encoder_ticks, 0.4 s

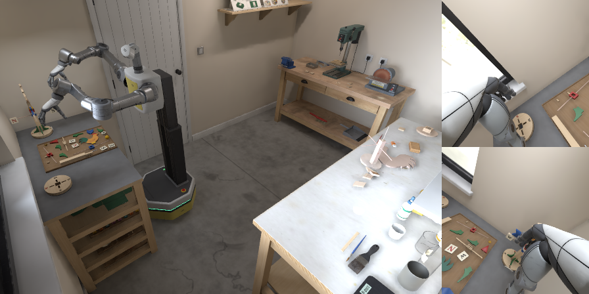R joints 21 107 -3 129 88 -66 47, 532 -441 1276, -1 1 -100, 100 0 -1, 104, tips 9 -10 133, 25 112 135, 7 113 135, -11 113 131. L joints 89 46 -67 110 63 -90 82, 682 37 1243, -1 1 -100, -100 0 1, 104, tips 9 10 133, 25 -112 135, 7 -113 135, -11 -113 131. Torso joints 821. Base. Camera 752 1803 2081, -50 -63 -59, -78 62 0
2284,3267,2019,3515,3054,1299,2588,104,9,-10,133,25,112,135,7,113,135,-11,113,131,3064,2566,1289,3305,2764,1022,2985,104,9,10,133,25,-112,135,7,-113,135,-11,-113,131,821,0,0,2048

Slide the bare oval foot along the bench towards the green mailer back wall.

2292,3258,2011,3510,3050,1293,2582,104,9,-10,133,25,112,135,7,113,135,-11,113,131,3065,2560,1287,3297,2763,1023,2983,104,9,10,133,25,-112,135,7,-113,135,-11,-113,131,822,-1,0,2048
